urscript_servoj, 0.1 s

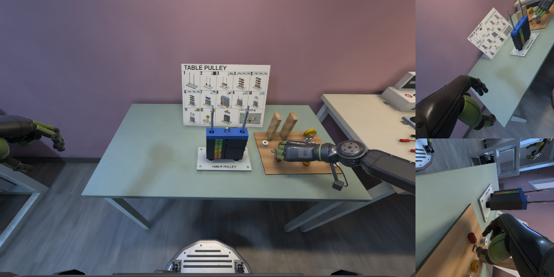R joints 54 76 -80 99 136 -29 -125, 480 -311 51, 65 8 -76, -6 100 5, 15, tips 15 25 124, 16 68 125, 6 44 74, -10 40 66, -21 39 60. L joints 119 107 -91 126 102 -80 -4, 311 394 278, 0 0 -100, -90 43 0, 53, tips 15 -13 125, 24 -80 125, 6 -81 125, -10 -40 66, -21 -40 59. Torso joints 337. Base. Head 0 49. Camera 98 0 583, 66 0 -75, 0 -100 0
servoj([0.9511, 1.3280, -1.3972, 1.7199, 2.3658, -0.4995, -2.1855]) # right
rq_move(214) # right
set_thumb([0.015, 0.025, 0.124]) # right
set_index([0.016, 0.068, 0.125]) # right
set_middle([0.006, 0.044, 0.074]) # right
set_ring([-0.010, 0.040, 0.066]) # right
set_little([-0.021, 0.039, 0.060]) # right
servoj([2.0764, 1.8747, -1.5801, 2.2026, 1.7881, -1.3936, -0.0706]) # left
rq_move(115) # left
set_thumb([0.015, -0.013, 0.125]) # left
set_index([0.024, -0.080, 0.125]) # left
set_middle([0.006, -0.081, 0.125]) # left
set_ring([-0.010, -0.040, 0.066]) # left
set_little([-0.021, -0.040, 0.059]) # left
set_torso([0.337])
set_base([0.000, 0.000, 0.0000])
set_head([0.0013, 0.8485])

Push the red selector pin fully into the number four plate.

servoj([0.9407, 1.3245, -1.3960, 1.7192, 2.3701, -0.4921, -2.1948]) # right
rq_move(215) # right
set_index([0.015, 0.068, 0.125]) # right
set_middle([0.006, 0.044, 0.075]) # right
set_little([-0.021, 0.039, 0.059]) # right
set_little([-0.021, -0.040, 0.060]) # left
set_base([0.000, 0.000, -0.0002])
